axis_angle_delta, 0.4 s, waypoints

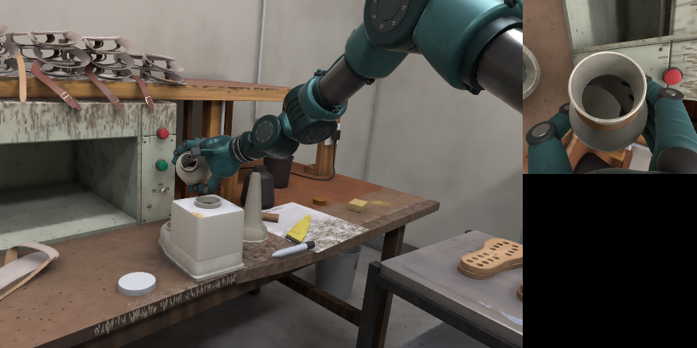R 728 532 154, 49 75 -44, 37 28 89, 61, tips 0 -43 144, 35 21 146, 12 33 146, -12 39 146, -35 39 147. Camera -178 375 383, 97 -1 -24, 1 -100 8

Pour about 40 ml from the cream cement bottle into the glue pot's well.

position: 0.3 0.4 0.2; rotation: 0.17 -0.98 0.08 9.5; gripper: 4.6; thumb: 0.0 3.1 -0.7; index: 0.0 -0.9 -0.2; middle: 0.0 -1.4 -0.3; ring: 0.0 -1.7 -0.2; little: 0.0 -1.6 -0.2
